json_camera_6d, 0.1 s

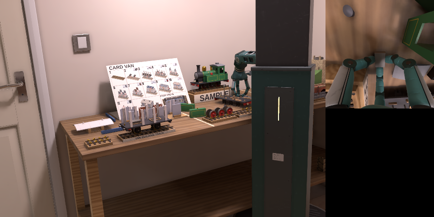R 466 -84 1998, 6 97 24, 0 24 -97, 23, tips 0 -20 152, 19 11 151, -14 8 150. Base. Camera 436, -7 -97 -24
{"arm": {"position": [0.466, -0.084, 1.998], "rotation": [0.998, -0.063, -0.012, 0.003, 0.236, -0.972], "gripper": 0.023, "thumb": [0.000, -0.020, 0.152], "index": [0.019, 0.011, 0.151], "middle": [-0.014, 0.008, 0.150]}, "base": [0.000, 0.000, 0.000]}

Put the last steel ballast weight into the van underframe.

{"arm": {"position": [0.465, -0.092, 1.996], "rotation": [0.998, -0.063, -0.012, 0.003, 0.234, -0.972], "gripper": 0.007, "thumb": [0.000, -0.012, 0.148], "index": [0.008, 0.004, 0.146], "middle": [-0.009, 0.005, 0.148]}, "base": [0.000, 0.000, 0.000]}
